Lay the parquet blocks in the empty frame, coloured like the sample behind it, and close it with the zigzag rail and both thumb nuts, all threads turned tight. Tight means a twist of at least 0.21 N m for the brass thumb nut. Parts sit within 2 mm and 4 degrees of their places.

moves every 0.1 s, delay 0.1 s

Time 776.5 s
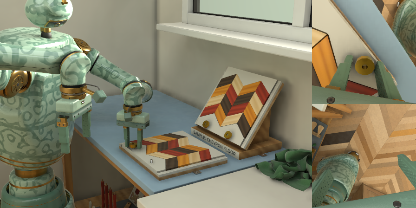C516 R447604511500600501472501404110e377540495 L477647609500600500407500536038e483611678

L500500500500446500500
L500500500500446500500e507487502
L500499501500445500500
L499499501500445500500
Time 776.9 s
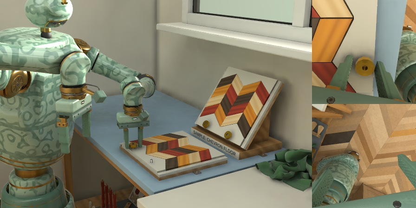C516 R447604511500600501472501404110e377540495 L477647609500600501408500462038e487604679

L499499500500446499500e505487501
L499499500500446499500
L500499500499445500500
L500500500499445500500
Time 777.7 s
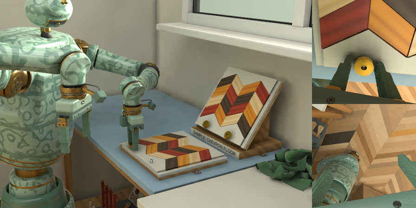C516 R447604511500600501472501404110e377540495 L477647609500600501548501412038e491592679

L499499500500446500500e503488499
L499499500500446500500
L500500500500446500500
L500499500499446500500
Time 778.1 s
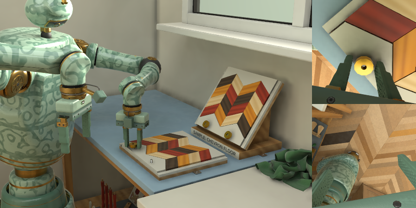C516 R447604511500600501472501404110e377540495 L477647609500600501597500477038e493586679

L499499500499446500500e502489499
L499499501500445500500
L499500500500445501500
L500499500499445500500
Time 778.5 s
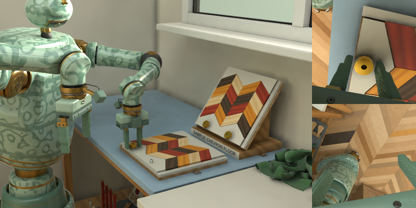C516 R447604511500600501472501404110e377540495 L477647609500600501582499557038e493580678

L500499500499446500500e500489498
L499499500500446500500
L499500500500445500500
L500500500499449500481
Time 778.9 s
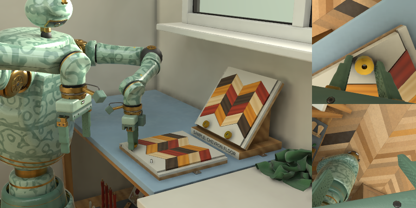C516 R447604511500600501472501404110e377540495 L477647609500600501513499599038e494574676

L500499501499469500500
L499499501500490500500
hold
hold
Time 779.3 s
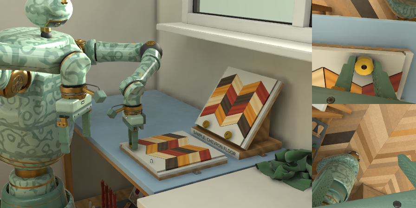C516 R447604511500600501472501404110e377540495 L477647609500600501465499594029e494570676

hold
L499499500500523500500
L499499500500547500500e500515503
L499499500500555500500
L499499500500555500500
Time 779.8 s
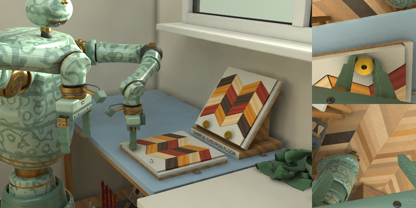C516 R447604511500600501472501404110e377540495 L477647609500600500509500600029e494575677

L499499500501555500500
L500499500501555500500
L500499500501555500500e499516503
L500499501500554500500
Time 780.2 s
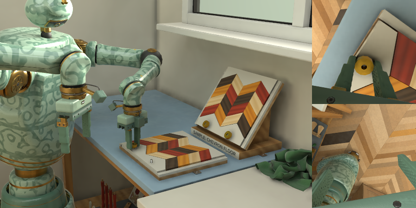C516 R447604511500600501472501404110e376540495 L477647609500600500574500568029e493579678

L500499501500555500500
L500499501501555500500
L500499501501554500500
L500499501500554500500
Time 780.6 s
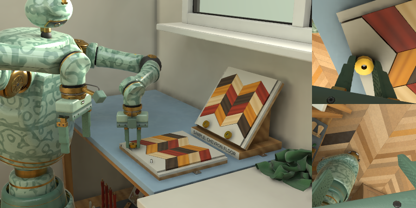C516 R447604511500600501472501404110e376540495 L477647608500600501600500491029e493585679

L501499501500555500500e497515502
L501499501500555500500
L501499501500555500500
L501499501501554499500
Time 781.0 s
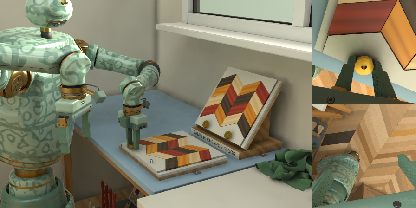C516 R447604511500600501472501404110e376540495 L477647608499600500560501420029e491591679

L501499501500554499500e496514500
L501499501500555500500
L501499501501555500500
L501499501500554499500e494514499
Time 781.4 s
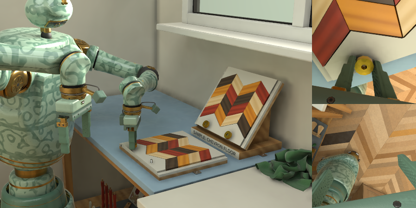C516 R447604511500600501472501404110e376540495 L477647609499600500480500402029e490597679

L501499501500554499500
L501499501500555500500
L501499501500555500500e493515498
L501499500500555500500
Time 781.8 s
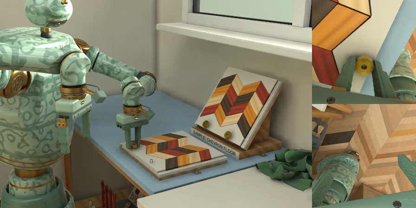C516 R447604511500600501472501404110e377540495 L477647609499600500414500449029e487603679

L501499500500555500500
L501499501500551500510
L501500501500531500500
L500500500500511500500
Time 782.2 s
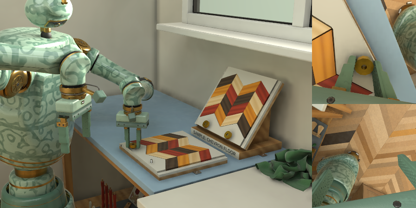C516 R447604511500600501472501404110e377540495 L477647609500600501404500527033e484609678

hold
L499500500
Le498504499
hold
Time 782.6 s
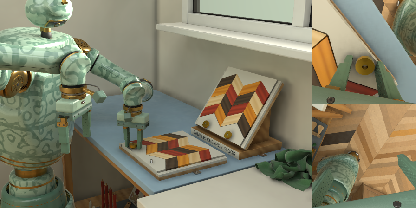C516 R447604511500600501472501404110e377540495 L477647609500600501407500537039e484610678

hold
hold
L499499500500476500500
L500499500500453500500
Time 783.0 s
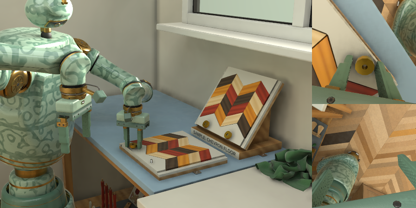C516 R447604511500600501472501404110e377540495 L477647609500600501407499537039e483611678

L500500500500446499500e507486503
L500500500500446499500
L499499501499446500500
L499499501499445500500e506488503
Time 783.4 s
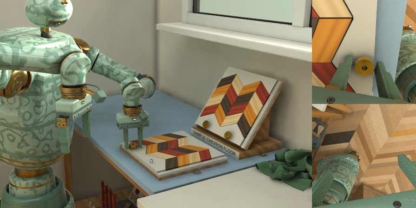C516 R447604511500600501472501404110e377540495 L477647608500600501408501462039e487604679

L500499500500445500500
L500499500500445500500
L500499500500446500500e504487501
L499499500499446500500
